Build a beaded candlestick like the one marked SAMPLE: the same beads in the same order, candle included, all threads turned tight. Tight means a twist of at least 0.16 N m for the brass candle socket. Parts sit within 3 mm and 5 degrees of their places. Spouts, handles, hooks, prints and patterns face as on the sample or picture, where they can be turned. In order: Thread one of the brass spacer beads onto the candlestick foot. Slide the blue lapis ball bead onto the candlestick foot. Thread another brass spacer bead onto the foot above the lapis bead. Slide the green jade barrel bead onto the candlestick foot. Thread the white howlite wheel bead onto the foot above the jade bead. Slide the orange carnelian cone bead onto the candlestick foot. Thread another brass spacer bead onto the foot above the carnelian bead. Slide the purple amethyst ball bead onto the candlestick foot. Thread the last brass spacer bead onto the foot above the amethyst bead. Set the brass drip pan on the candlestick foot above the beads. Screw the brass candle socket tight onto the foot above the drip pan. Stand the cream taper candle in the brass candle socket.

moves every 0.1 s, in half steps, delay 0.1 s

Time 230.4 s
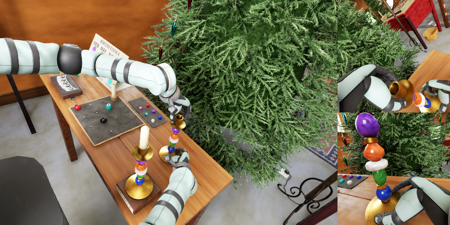C540 R528660375450560562577498564039t520504604i517573606m505538553e497614273 L526611377500600499430500429031t513483604i520440605m505439605e439573385

Rt493508500i496493500 L499498502502448501500t500496500i500501500m500505500
Rm500500501 L499498502501488503500t500497500i500498500m500505500
Rt493509500i496492499 L499500502499534502500t500501500i500501500m500501500
L501500503497570501500t500497500i499503500m500502499
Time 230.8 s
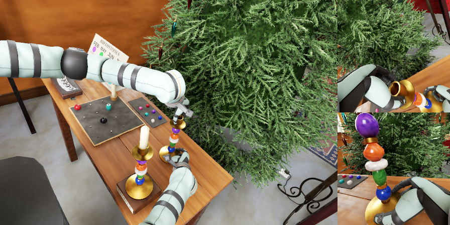C540 R529660375450560562577498564039t520504604i518573606m505538553e497614273 L526611377500600500439500421027t513480604i520440605m505442606e441573383

L500500504497594501500t501493499i499505499m500504498
Rt493507500i496494500 L500498504500606500500
Rt493506500i495495500m500499501 L499498502500610500500t500493498i500504499
Rt493504500i495496500m500499503 L501498503498610499500t500492498i500505499m500504499
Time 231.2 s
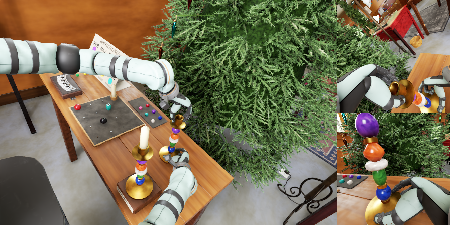C540 R528660375450560562577499564039t520504604i518573605m505538553e498614273 L526611377499600500403499475025t513479604i520441605m505442605e434574390

Ri495497500m500499503 L503498503498608499500
Rt493503500i495498500m500500503 L503498503498608499500t500494499i499504499m500504499
Rm500500503 L504498502498600499500t500498500i499501500m500501500
Rt493502500m500500503 L502498501500580500500t499500500i500499500m500499500
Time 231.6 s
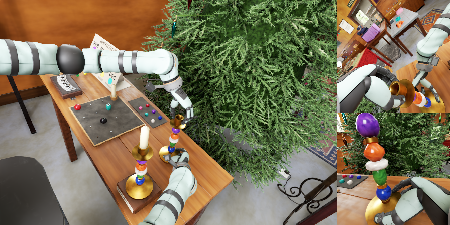C540 R528660375450560562577498564038t520504604i517574605m505537558e497614273 L527611377499600500420499560025t514480604i520441605m505442605e439573386

Ri495498500 L502498501500516500500t499501500i500498500m500498500
Rm500500502 L499498502500448500500t499501500i500498500m500497500
R494520500i495499500 L497500503500410500500t499501500i500497500m500497500
L496500500500396500500t500502500i500498500m500497500
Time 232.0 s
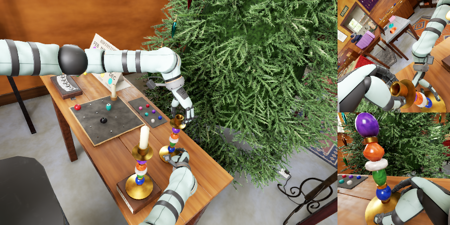C540 R528661375450560562577498564039t520504604i518573605m505537560e497614273 L527611377499600500408499540030t513482604i520439605m505439605e435574389

L498500499500392500500
L501500498498390499500
L502500501498390499500t500501500i500499500m500499500
Rm500500501 L502498501500392500500t500497500i500502500m500503500
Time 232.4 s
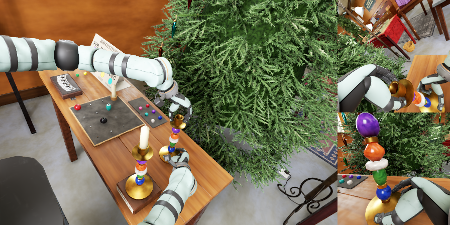C540 R528661375450560562577498564038t520505604i518574606m505537560e497614273 L526611377499600499408499460033t513483604i520438605m505437605e434572391

L501498503500398500500t500495500i500505500m500505500
L501498503500412500500t500495500m500505500
L501500503502448501500t500495500i499500500m500499500
L501500503502488501500t500500499i499501500m500501500
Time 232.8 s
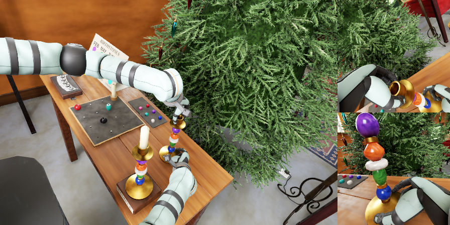C540 R528661375450560562577498564038t520504604i518574606m505537561e497614273 L526611377501600499447500415027t513479605i520440605m505440606e443571382

L498500504499532502500t501496499i499503500m500503499
R496518500 L500500504499570502500t501492498i500506499m500506498
L500500504499594502500t501490498i500506499m500506498
L500500504499606502500t500490498
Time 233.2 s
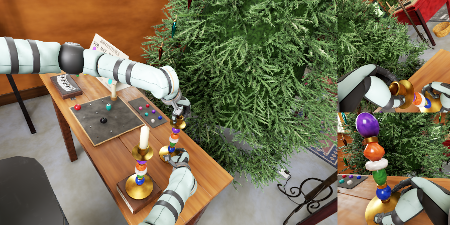C540 R528661375450560562577498564038t520504604i518574606m505537561e497614273 L526611377499600500416499447025t513478604i520441605m505442605e436572389

L501498503498610499500
L503500503498610499500
L503500503498610499500i499506499
L504498502498608499500t500493498i499504499m500504499
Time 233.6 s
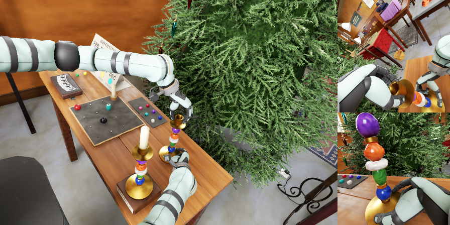C540 R528661375450560562577498564038t520504604i518574606m505537561e497614273 L526611377499600501403499526024t513478604i521441605m505442605e433573391

L506498502498600499500t500498500i500501500m500501500
R496520498 L504498502498586499500t500501500i500499500m500499500
L503500499500552500500i500498500m500498500
L503500499500518500500t499501500i500498500m500497500
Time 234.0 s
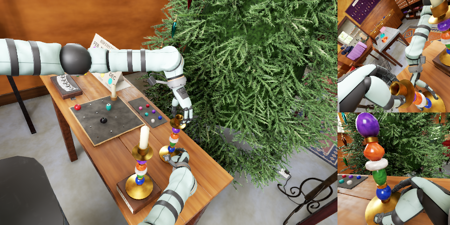C540 R528661375450560562577498564038t521504604i518574606m505537561e497614273 L527611377500600500435500576028t514481605i521440606m505441605e444569381

Lt499501500i500497500m500497500
Lt500502500i500497500m500497500
hold
L501500503502494501500
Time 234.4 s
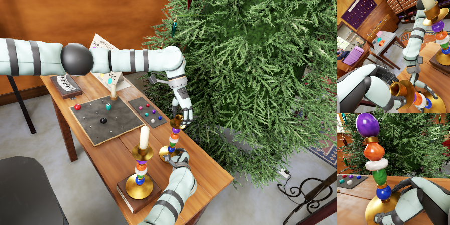C540 R528661375450560562577498564038t521504604i518574606m505537561e497614273 L527611377500600500436500577033t513483605i521437606m505437605e444569380

L500500504502464501500t500501500
L500498504500428500500
L497498503498406499500t499501500
L496500500498396499500
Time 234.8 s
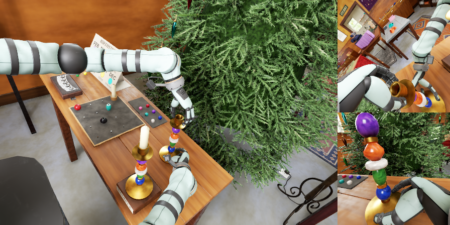C540 R528661375450560563577498564038t521504604i518574606m505537561e497614273 L526611378499600501408499540034t513483605i521437606m505437605e435573390

L498500499498392499500
L503498499498392499500t500501500
L502498501498390499500
L502498501500390500500t500497500i499504500m500503500
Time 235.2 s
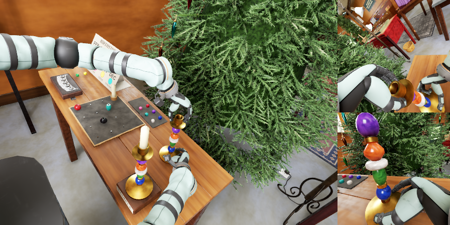C540 R528661375450560562577498564038t521504604i518574606m505537561e497614273 L526611377499600499408499460035t513484605i521437606m505437605e434570391

L502498501500398500500t500495500i499506500m500505500
L502498501500414500500t500495500i500506500m500505500
L499500502502448501500t500495500i500501500m500505500
L499500502502486501500t500495500m500500499
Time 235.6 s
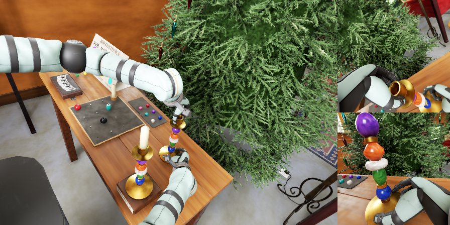C540 R528661375450560563577498564038t521504604i518574606m505537561e497614273 L526611377501600500447500415027t513480605i520440606m505441606e443568383

L499500502499532502500t500498499i499504499m500502499
L500500504499572502500t501495499i499507499m500504499
L500500504499594502500t501491497i499509498m500506498
L501500503499606502500
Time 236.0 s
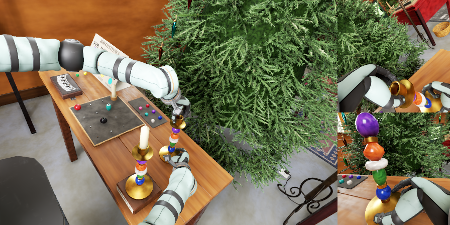C540 R528661375450560563577498564038t521504604i518574606m505537561e497614273 L526611377499600500416499446025t513478604i520441606m505442605e436570389

L501500503498610499500
L501500503498610499500m500505499
L501500503498610499500
L504498502498608499500t501493499i500506499m500504499
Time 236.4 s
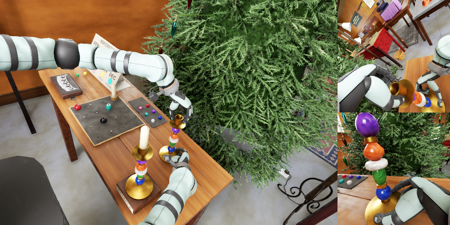C540 R528661375450560563577498564039t521504604i518574606m505537561e497614273 L526611377499600501401499516024t513478604i520441606m505442605e432572393

L504498502498602499500t500498500i500502500m500501500
L502500501497582501500t500501500i500499500m500499500
L502500501500516500500i499498500m500498500
L500498500500446500500t500501500i500498500m500498500
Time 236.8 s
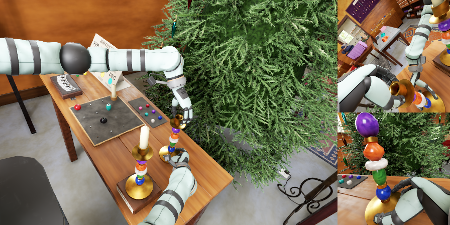C540 R529661375450560563577498564039t521504604i518574606m505537561e497614273 L527611377499600500427499568028t513480604i520440606m505441605e441571385

L497498501500408500500t500501500i500497500m500497500
L497500501500396500500t500502500i500497500
L498500499498392499500t500503500
L501500498498390499500m500499500
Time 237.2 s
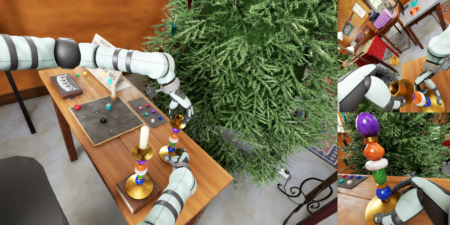C540 R528661375450560562577498564038t521504604i518574606m505537561e497614273 L526611377499600500400499501033t512482604i520436606m505438605e432570393

L502498501500390500500
L502498501500390500500t500497500i500504499m500503500
L502498501501398498500t500495500i500506499m500505500
L502498501501414498500m500505500
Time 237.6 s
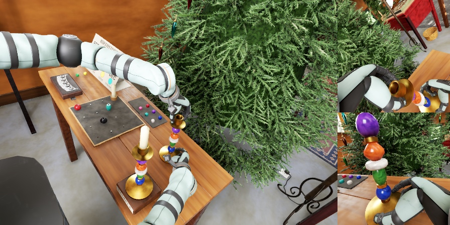C540 R528661375450560562577498564038t521504604i518574606m505537561e497614273 L526611377500600499430500429029t512481604i520439605m505440605e439567387

L502498501502448501500t500496500i500499500m500499500
L501498503501486503500t500496500m500499500
L498500504499532502500t501497499i500501500m500503499
L500500504499570502500t501494498i499505499m500506498
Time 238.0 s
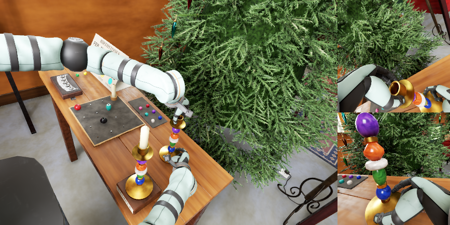C540 R528661375450560563577498564038t521505604i518574606m505537561e497614273 L526611377500600500439500421027t512478604i520438605m505439605e441567385

L500500504499594502500t501494498
L500500504497606501500t500493499
L503500503498610499500t500492498i500505499m500505499
L504500502498610499500
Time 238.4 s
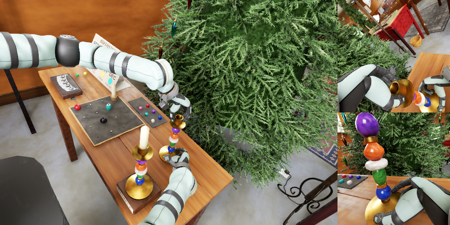C540 R528661375450560562577498564039t521504604i518574606m505537561e497614273 L526611377499600500401499485025t512478604i520440605m505441605e432570393

L504500502498610499500t501491498
L504498502498608499500t501494499i500503500m500504499
L504500502500600500500t500498500i500501500m500501500
L504500500501588498500t500501500i500499500m500499500
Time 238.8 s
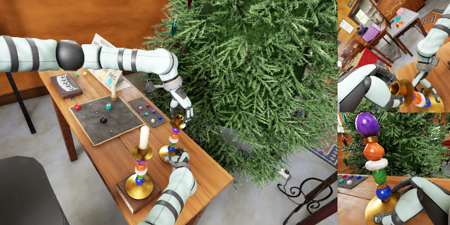C540 R528661375450560562577498564039t521504604i518574606m505537561e497614273 L526611378499600500420499560025t513478604i520440605m505441605e438571387

L501500498501552498500i500498500m500498500
L501500498500518500500t500501500i500497500m500497500
L501498503t500501500i500497500m500497500
Li500499500
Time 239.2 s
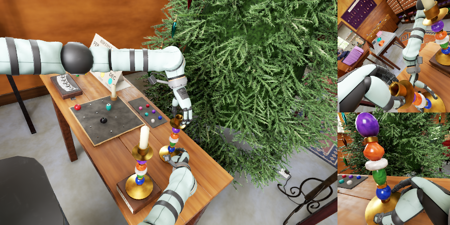C540 R528661375450560563577498564038t521504604i518574606m505537561e497614273 L526611377500600500437500577031t512481604i520437605m505438605e444568381

L501500503502494501500i500501500
L501500503502462501500
L501498503500428500500
L497500503498406499500
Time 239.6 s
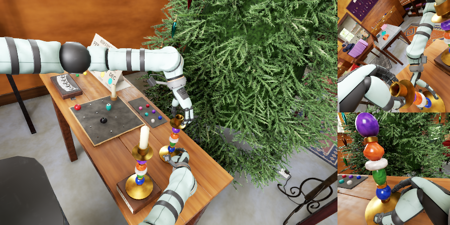C540 R528661375450560563577498564039t521504604i518574606m505537561e497614273 L527611377499600501417499556032t512482604i520438605m505437605e437571388

L497500501498396499500
L500500500498392499500t500502500
L503498499498392499500
L503498499500390500500i500499500e527474483
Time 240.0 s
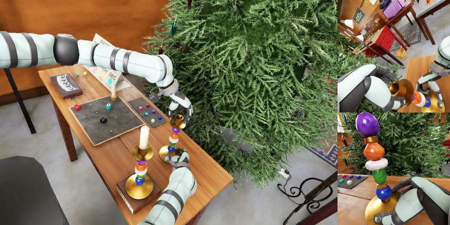C540 R528661375450560562577498564038t521504604i518574606m505537561e497614273 L526612377499600500402499480033t512483604i520438605m505437605e433568393

L503498499500390500500t501497500i500502500m500503500
L502498501500398500500t501495500i500504500m500505500
L502498501500412500500m500505500
L501498503502448501500t500496500i500499500m501500500
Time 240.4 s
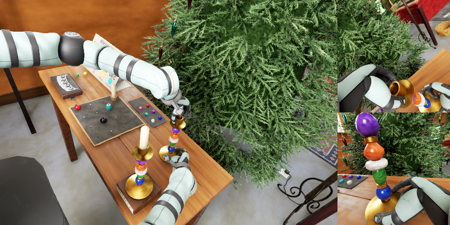C540 R528661375450560563577498564038t521504604i518574606m505537561e497614273 L526611377501600499442499419027t513480605i520440605m505440606e442564385

L501498503502488501500t500499500i499500500m500501500
L499500502499532502500t500495499i499503500m500504499
L500500504499570502500t501491498i499505499m499506498
L500500504499594502500t501490497i500506499m500506498e452508547
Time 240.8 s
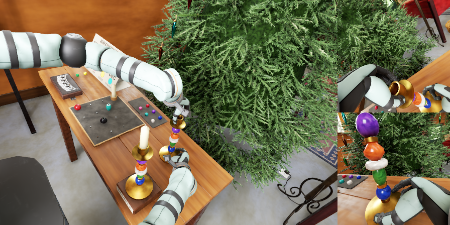C540 R528661375450560563577498564038t521504604i518574606m505537561e497614273 L526611377500600500427500431026t513479604i520440605m505441605e439565388

L501500503500606500500t501489497i500506499m500507498
L503500503498610499500
L503500503498610499500t500490498
L504500502498610499500m500506498
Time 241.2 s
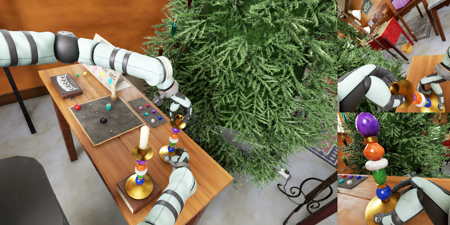C540 R528661375450560562577498564038t521504604i518574606m505537561e497614273 L526611377499600500400499505025t513478604i520441605m505442605e432568394

L506500502500608500500t500492498i499504499m500504499
L506500502500600500500t500497500i500501500m500501500
L504500502500582500500t500500499i500499500m500499500
L502500501500516500500t500501500i500498500m500498500
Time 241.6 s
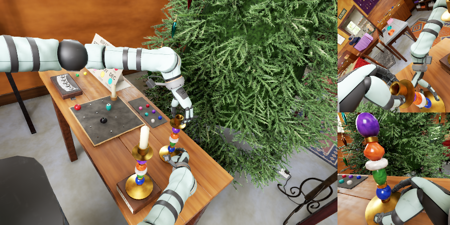C540 R528661375450560562577498564038t521505604i518574606m505537561e497614273 L527611378499600500429500570026t513480605i520441605m506442605e442569384

L500500500502448501500t500501500i500498500m500497500
L497498503502410501500t500501500i500497500m500497500
L497498501500396500500t500501500m500497500
L498500499498392499500t500502500
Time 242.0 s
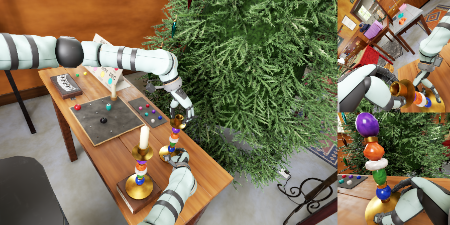C540 R528661375450560563577498564038t521504604i518574606m505537561e497614273 L526611377499600500402499521032t513482605i520438605m506438605e433568393

L501500498498390499500t500502500i500499500
L502500501500390500500
L502498501500392500500t500496500i500503500m500503500
Rm500500499 L502498501500398500500t500495500i500505500m500505500
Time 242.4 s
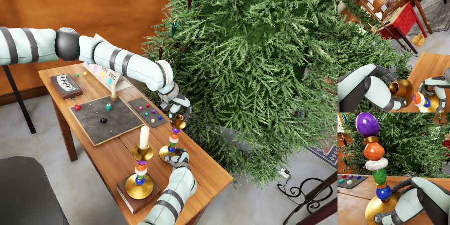C540 R528661375450560563577498564038t521505604i518574606m505537561e497614273 L526611377500600499418499443033t513483605i520438605m506438605e437563390

L502498501502412501500t500495500i500505500m500505500
L502498501502448501500t500495500i500499500m500501500
L501498503502488501500t500499500i499501500m500502500
L498500504499532502500t501495499i499504500m500504499
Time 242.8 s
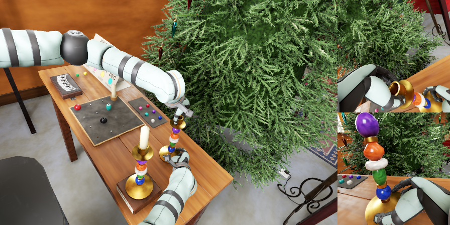C540 R528661375450560563577498564038t521504604i518574606m505537560e497614273 L526611377500600500446500416027t513479605i520439605m506440606e443562384

L500500504499570502500t501491498i499506499m500506498e461504542
L500500504500594500500t501490497i499506498m499507497
Ri495498500 L501500503500606500500t500489497i500507498m499507498
L503500503498610499500
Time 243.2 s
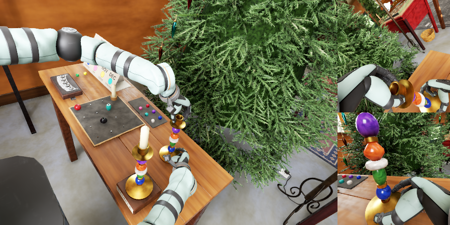C540 R528661375450560563577498564038t521504604i518574606m505537560e497614273 L526611377499600500406499465025t513478604i520441605m505441605e434564393

L503498503498610499500
L503498503500610500500i499506499
L506500502498608499500t500492498i499504499m500505498
L506498502498600499500t500497500i500502500m500501500
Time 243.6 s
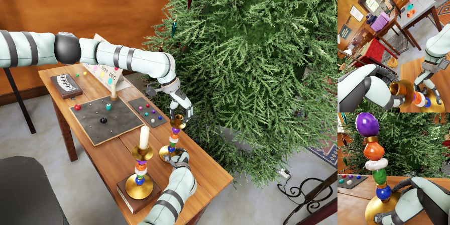C540 R528661375450560563577498564038t521504604i518574606m505537560e497614273 L526611377499600500411499545025t513479604i520441605m505442605e435569391

L504498502500586500500t499500500i500499500m500499500
Ri495497500 L503500499500554500500t500501500i500498500m500498500
Lt500501500i500498500m500497500
Lt500501500i500497500m500496500
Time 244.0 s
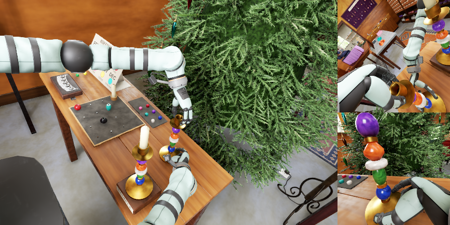C540 R528661375450560563577498564039t521504604i518574606m505537560e497614273 L527611377500600500436500577029t513481605i520439605m505440605e444567382

Lt500502500
Ri495498500 Lt500502499i500499500m500498500
L501498503500494500500
L501498503500462500500
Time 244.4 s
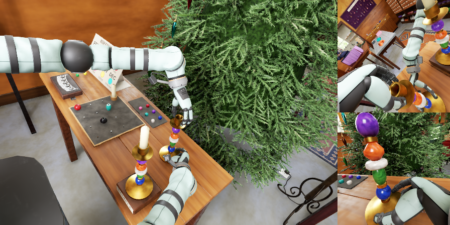C540 R528661375450560563577498564039t521504604i518574606m505537560e497614273 L527611377500600500435499576034t513483604i520437605m505437605e444567382

L501500503500428500500t500501500
L497500503500406500500
L496500500498396499500i500499500
L499498497498392499500m501500500
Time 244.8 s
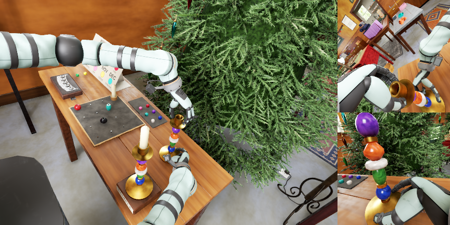C540 R528661375450560563577498563038t521504604i518574606m505537560e497614273 L526612378499600501402499520035t513484604i520437605m505437605e433566394

L501498498498392499500
L501498498498390499500
Rt492503501i495497500 L501498498498390499500t500498500i500503500m500503500
R496520498 L502498501500398500500t500496500i500505500m500505500e553478453
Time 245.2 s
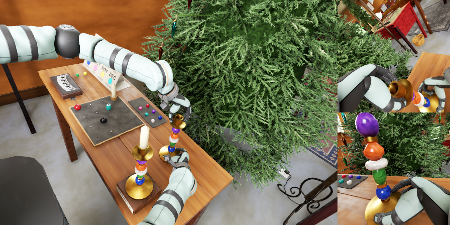C540 R528661375450560563577498563038t521504604i518574606m505537560e497614273 L526611377500600499418499442034t513484604i520437605m506437605e437561391

Rt492503500m500500499 L502498501502414501500i500505500m500501500
Rt492506500i495494500 L502498501502448501500t500496501i499499500m500499500
Rt492511500i495490500m500500497 L499498502502486501500
L498498504499532502500t500496500
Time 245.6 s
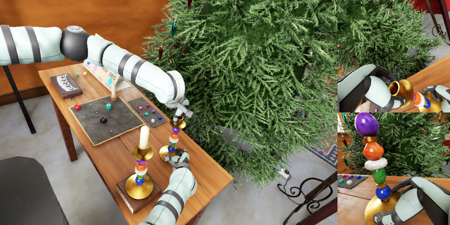C540 R529661375450560563577498564038t521504604i519574606m505537559e497614273 L526611377500600500447500415030t513480605i520438606m506437606e444559384

Rt492510500m500500497 L500500504499570502500t500494500
Rm500500497 L500502504500594500500
Rt492511500i495489500 L500500504498606499500t500498499i500502499m500502499
R496520500m500500498 L502500505497610501500t500495498i500504500m500505499
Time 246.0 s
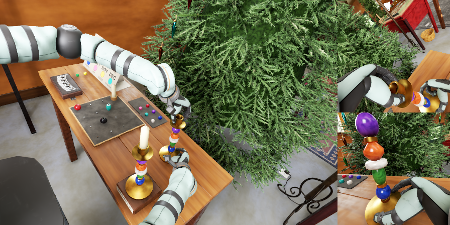C540 R528661375450560562577498564038t521505605i519574606m505537555e497614273 L526612376499600500407499465027t514476605i520438605m506437606e434562393

Ri495488499m500500498 L504498506498610499500t500491497i500505499m500507498
Rt492513499i495487499m500501498 L505498504498610499500t500490497
Ri495486499 L505498504498608499500t500492498m500504499
Ri495487499 L507498503498602499500t500497499i500500501m500501500
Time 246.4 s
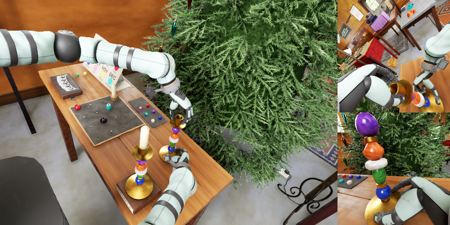C540 R528661375450560562577498564038t521505604i519574606m505538553e497614273 L526612377498600501410498544025t514477604i520440605m506439605e435568391

Rt492510500i495489500 L506498500498582499500t499500500i500498500m500499500
Rt492508500i495492500 L504498500498516499500t499501500i500498500m500497500
Rt492506500i495494500m500500501 L503498499498448499500t499501500i500497500m500496500
Rt492505500i495495500m500499502 L499498502500410500500t499500499i500497500m500496500
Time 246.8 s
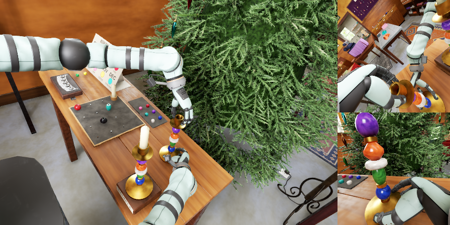C540 R529661375450560563577498564039t521505604i519574606m505538553e497614273 L527611377499600501418499557031t514481605i520438605m506437605e437568389

Ri494496500m500499503 L497500501498396499500t500500499m500499500e462464543
Rt491504500m500499503 L499500497498392499500i500501500m500501500
Ri494497500m500500503 L501500498498390499500t500503500i500501500
L502500501498390499500t499504500
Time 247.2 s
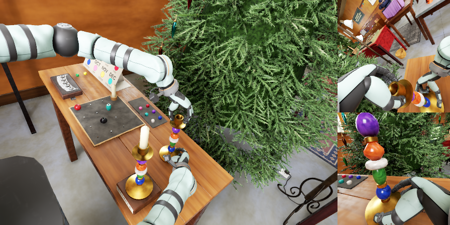C540 R528661375450560563577498563038t521505604i518574606m505537557e497614273 L526612377499600500402499480032t514481604i520437605m506436605e433560394

Ri495495500 L502498501500390500500t499499500i500502500m500502500
Rt492505501 L502498501500398500500t499496500i500505500m500505500
L504496502501412498500i500500501
Rt492505500 L502498501502448501500t500497500i500499500m500499500
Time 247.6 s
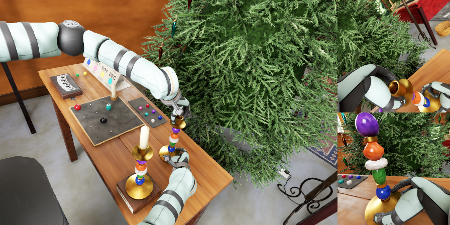C540 R529661375450560563577498564038t522505605i519574606m505537558e497614273 L526611377501600499441500419028t513479604i520439606m506439606e443556385

Rt492507500i495493500 L500500500501486503500t500497501
Rt492511500i495489500m500500498 L499500502499532502500
L500500504500572500500t500496500
Rt492510500i495490500m500500497 L500500506500594500500t500495500
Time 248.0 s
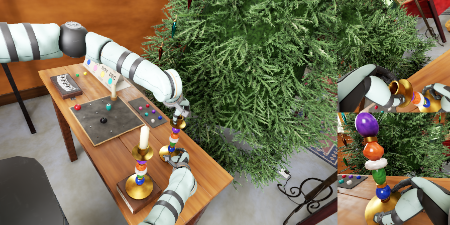C540 R529661375450560563577498564038t522505605i519574606m505537556e497614273 L526612376500600500427500432028t513477605i520437605m506436605e440558388

Ri495489500 L500498506497606501500t500496499i500502500m500502500
Rt492512499i495487499m500500498 L502498505497610501500t500493498i499504500m500504499
Rm500501498 L504500506498610499500t500490496i499506499m499506498
Rt492513499 L507500505498610499500t500489497
